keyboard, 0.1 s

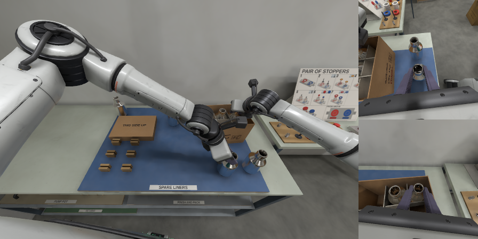R 304 421 482, 12 74 66, 98 0 -18, 35. L 199 426 224, 57 82 4, 7 0 -100, 35. Base. Head 9 45. Camera 1332, 0 71 71, 100 0 0

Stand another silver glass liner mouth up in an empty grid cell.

R> z15 L> x10
